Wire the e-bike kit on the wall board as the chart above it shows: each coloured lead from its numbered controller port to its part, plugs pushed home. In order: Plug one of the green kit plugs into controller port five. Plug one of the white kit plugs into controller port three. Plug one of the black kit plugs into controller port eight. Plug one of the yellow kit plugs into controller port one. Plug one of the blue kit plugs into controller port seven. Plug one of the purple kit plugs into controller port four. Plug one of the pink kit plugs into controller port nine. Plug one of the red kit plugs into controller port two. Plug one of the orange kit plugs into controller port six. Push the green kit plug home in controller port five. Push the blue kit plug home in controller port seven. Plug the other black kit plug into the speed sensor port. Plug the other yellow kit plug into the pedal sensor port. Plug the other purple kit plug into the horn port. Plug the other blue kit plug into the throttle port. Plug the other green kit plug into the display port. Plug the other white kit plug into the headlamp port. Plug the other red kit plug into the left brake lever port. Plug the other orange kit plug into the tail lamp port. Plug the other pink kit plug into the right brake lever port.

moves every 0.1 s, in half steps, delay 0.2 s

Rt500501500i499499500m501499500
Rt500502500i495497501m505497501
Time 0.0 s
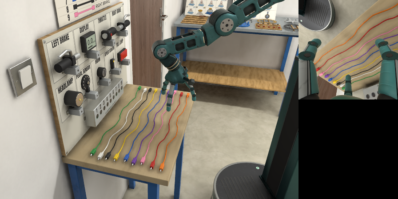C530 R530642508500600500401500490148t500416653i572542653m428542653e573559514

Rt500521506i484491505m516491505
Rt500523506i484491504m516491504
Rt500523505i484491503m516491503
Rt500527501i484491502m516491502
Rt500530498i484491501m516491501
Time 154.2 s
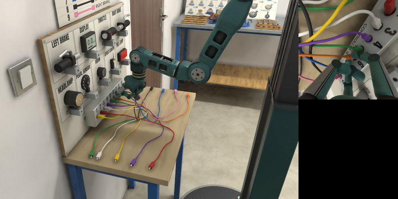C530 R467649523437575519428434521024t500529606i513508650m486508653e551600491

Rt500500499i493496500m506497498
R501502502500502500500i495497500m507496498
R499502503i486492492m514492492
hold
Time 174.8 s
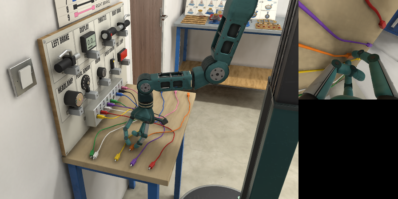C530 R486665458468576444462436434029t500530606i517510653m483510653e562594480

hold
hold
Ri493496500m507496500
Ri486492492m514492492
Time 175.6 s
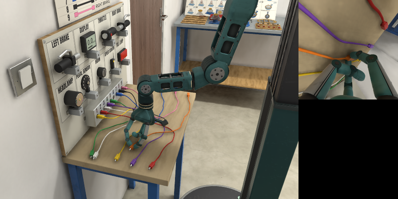C530 R486665458468577444462436434022t500530606i512507651m488507651e562594480

hold
hold
Rt500499498
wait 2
R501474502
R503446508500502500500
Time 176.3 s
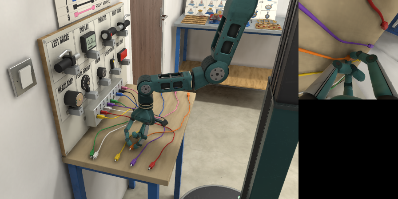C530 R486665458468577444462436434021t500529605i512507651m488507651e562594480

R501420516500512500500
R500410525498524501500
R494410534498532501500
R493420536498538501500
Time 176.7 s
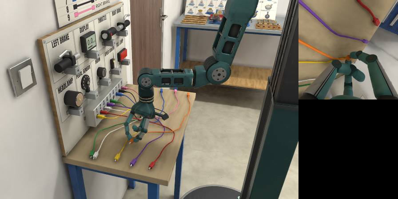C530 R486654461465577446458436436021t500529604i512507651m488507651e566595480

R492428539500540500500
R491436541498540501500
R492448545497538505500
R492460551499538509500
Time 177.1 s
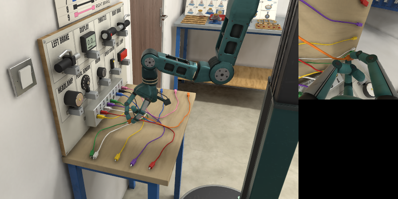C530 R485637469451576457443435449021t500529605i512507651m488507651e567595481

R494470557499540509500
R491478562499540509500
R491486566498540507500
R490492571499540503500
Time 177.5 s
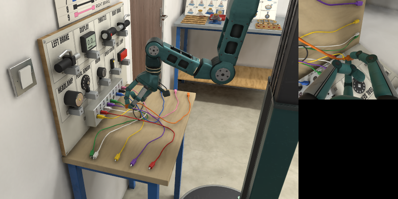C530 R483629480437573472435431467021t500529604i512507651m488507651e570596482

R489498573499540498500
R488504578499540496500
R488510578499540496500
R489514580498540494500
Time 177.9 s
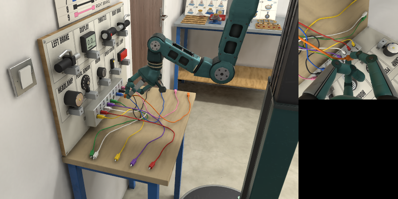C530 R481628495431572490430430487021t500529605i512507651m488507651e568595483

R488518578498540494500
R487526574498540494500
R483548563499536496500
R480570547501528497500
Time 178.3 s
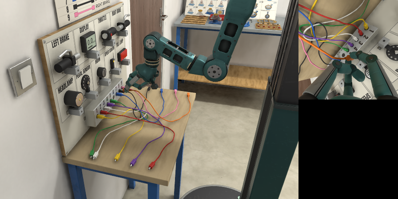C530 R478631512433574508427433509021t500529604i512507651m488507651e563594487

R476574529502516499500
R471562514500508500500
R469540508
R470522506
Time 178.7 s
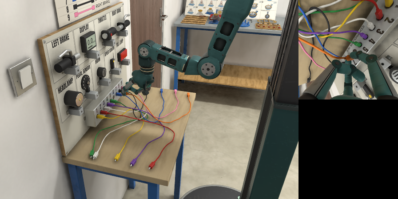C530 R474644521437575519428434522021t500529604i512507651m488507651e558593489

R480506504
hold
hold
R502500499
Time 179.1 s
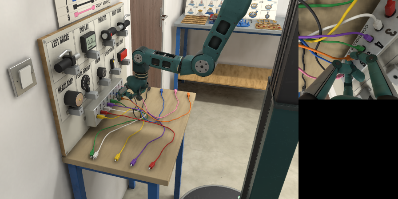C530 R469649522437575519428434522021t500529605i512507651m488507651e554592491

hold
hold
R496500501503498501500
R492500501
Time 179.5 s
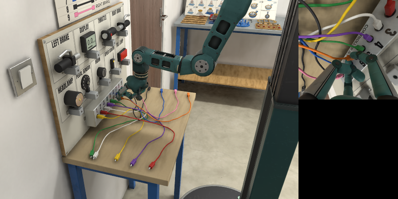C530 R469649522437575519428434522021t500529604i512507651m488507651e554592491

R490500501
R487500504
R485500505
R483500506
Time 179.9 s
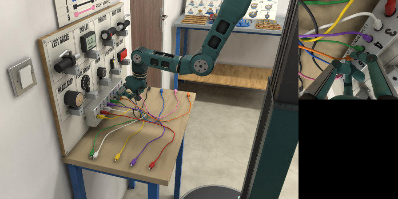C530 R467649523436575519428433521021t500529605i512507651m488507651e553591491

R477500508
R472500510
R467500509
R467500509t500500499
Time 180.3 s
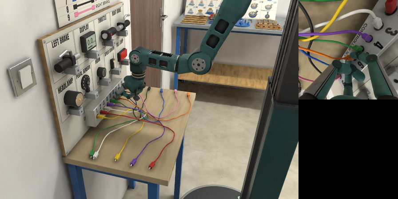C530 R466649523437575519428434521020t500529604i512507650m488507650e550590492

R472500510
R477500508t500500501
R487500504
R492500503t500501502
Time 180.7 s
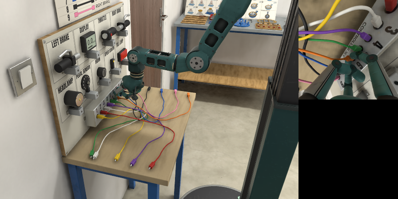C530 R464649524437575519428434521020t500529604i512507650m488507650e548589493

hold
hold
hold
Rt500499497i506504499m494504499
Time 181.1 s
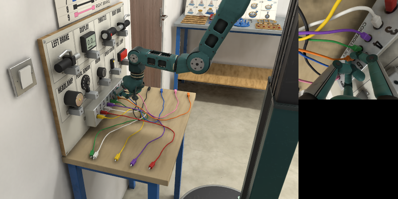C530 R465649523437575519428434521021t500530606i512507650m488507650e550590492

Rt500499498
Ri506504499m494504499
Ri507504499m493504499
R502500499t500500501i507504502m492505502
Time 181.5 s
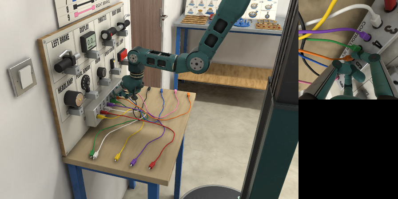C530 R463649524436574519429433521027t500529604i516509648m484509648e549590492

Rt500500502i510506505m490506505
Ri506503504m493504504
Rt500500502m496502504
Ri503502503m498501503
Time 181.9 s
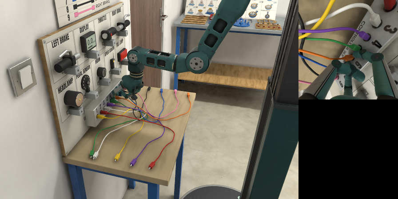C530 R464648524436574519429433521034t500529606i520512650m480512650e549590492

Ri501501503m499500503
Ri500500502
Ri500500502
R498502501i499500500m499501500
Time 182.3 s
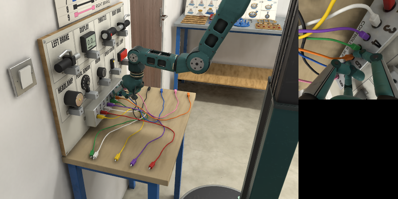C530 R464648524436574520429433521033t500529607i520511651m481511652e549590492

R511488496i500500499m498501499
R523472488i501500498m498501498
R526472470499500498500i501500499m500500499
R519484456497500497500i500500501m501499501
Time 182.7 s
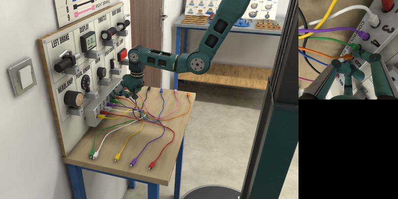C530 R466646523436575519428433521033t500529607i519511651m480512651e552591491

R510496454496500495500
R503504463m501499502
R497504480i499500501
R500502494499500498500
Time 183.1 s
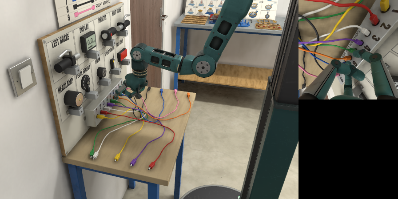C530 R469644514438576518427436522032t500529607i519511652m481511652e554592488

hold
hold
R500500500i493496501m507496501
hold
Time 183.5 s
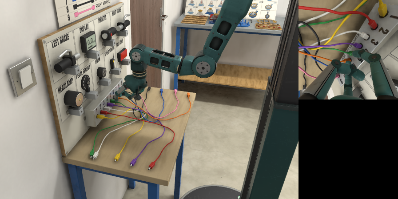C530 R469644514439577518426436522032t500529607i519511652m481511653e554592488

Ri493496500m508496500
hold
hold
hold
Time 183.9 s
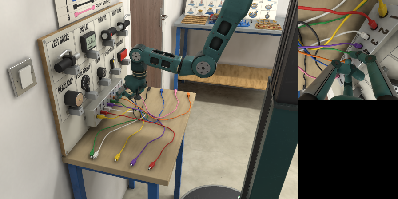C530 R469644513439577518426436522020t500529607i512507653m488507653e554592488

hold
hold
Rt500500498
Rt500500497
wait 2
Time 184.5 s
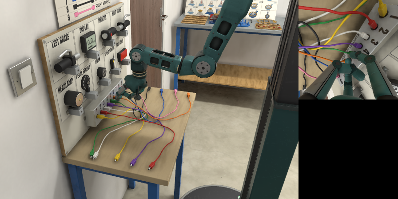C530 R469644514439577518426436522019t500529604i511506653m489506653e554592488

R496510501501500502500
R494520502t500500501
R494526502
R494522502t500500502
R492514503t500500502
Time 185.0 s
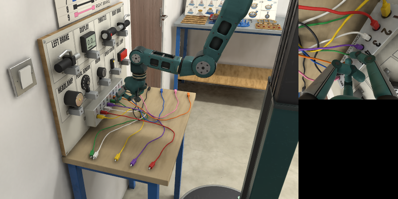C530 R468648514438576518427436522019t500529604i511506653m489506653e554592488

R489504504
R483500506t500500498
R479500507t500500497m500500499
R473500509i503502502m501499498
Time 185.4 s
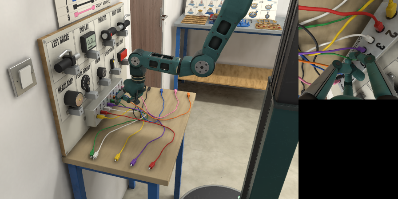C530 R467649514439577518426436522018t500529606i509505651m489506653e552591489

R470498510i505503504m502499498
Ri505503504m503498498
R474498511t500500501m505497499
R482498508i507504504m506496499
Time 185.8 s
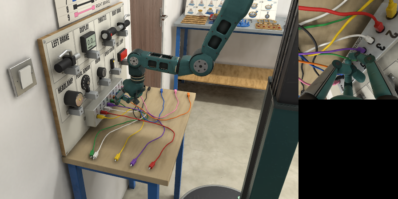C530 R467650514439578517426437522018t500529603i508505651m488507652e550591489

R491498505
R499498503
R504498501t500500501i502501501m501500499
Rt500500499i503502502
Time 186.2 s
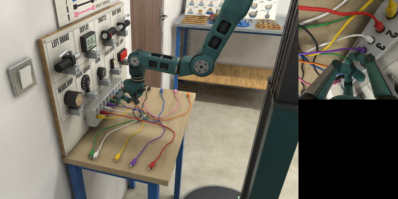C530 R467649514439577518426436522018t500529604i509505652m490506653e552591488

R502498499t500499498m500500498
Ri502501502m499500498
Rm499500500
R500498500t500500501i499499499
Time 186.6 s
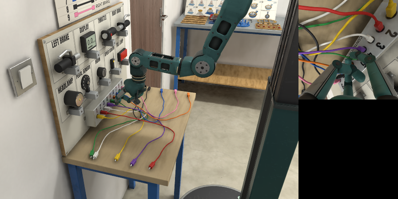C530 R467649514438576518427435522019t500528603i512507654m490506651e553592488

R504482499502500499500
R508466504t500501502
R516466528t500501502
R522476560t500501502
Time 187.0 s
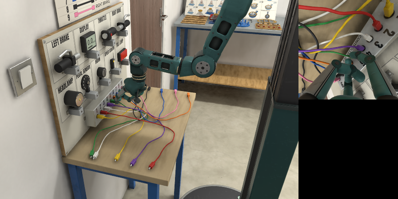C530 R468646514438576519427436522019t500529604i511506653m489506652e554592488

R527488580
R526494584t500499498
R522498573
R517500558
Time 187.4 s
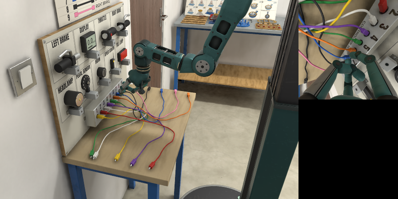C530 R473642528438576518427435522020t500529605i511506653m489506652e555592492

R513500540
R510498528
R505498515
Rt500501501
